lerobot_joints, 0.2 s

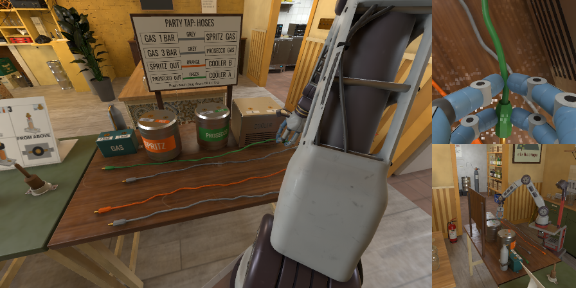R joints 61 28 109 22 41 -31, 614 -437 107, 25 6 -97, 68 -72 13, 2, tips 18 -7 147, 18 11 147, -18 12 145, -18 -13 145. Torso joints 364. Base. Head -35 38. Camera 299 141 547, 65 -45 -62, -57 -82 0
{"j1.pos": 60.7, "j2.pos": 28.0, "j3.pos": 109.2, "j4.pos": 21.9, "j5.pos": 41.0, "j6.pos": -31.3, "grip.pos": 1, "thumb_x.pos": 18.2, "thumb_y.pos": -6.9, "thumb_z.pos": 147.2, "index_x.pos": 18.4, "index_y.pos": 10.7, "index_z.pos": 147.0, "middle_x.pos": -18.4, "middle_y.pos": 12.1, "middle_z.pos": 145.4, "ring_x.pos": -18.4, "ring_y.pos": -13.4, "ring_z.pos": 145.1, "t1.pos": 363.6, "forward.pos": 0.0, "left.pos": 0.0, "turn_left.pos": 0.0, "pan.pos": -34.7, "tilt.pos": 38.2}

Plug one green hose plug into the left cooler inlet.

{"j1.pos": 64.7, "j2.pos": 25.2, "j3.pos": 109.4, "j4.pos": 38.4, "j5.pos": 46.5, "j6.pos": -37.1, "grip.pos": 0, "thumb_x.pos": 18.3, "thumb_y.pos": 28.4, "thumb_z.pos": 121.7, "index_x.pos": 18.4, "index_y.pos": -37.5, "index_z.pos": 108.6, "middle_x.pos": -18.4, "middle_y.pos": -31.9, "middle_z.pos": 112.9, "ring_x.pos": -18.4, "ring_y.pos": 30.1, "ring_z.pos": 114.0, "t1.pos": 363.6, "forward.pos": 0.0, "left.pos": 0.0, "turn_left.pos": 0.0, "pan.pos": -34.6, "tilt.pos": 38.2}
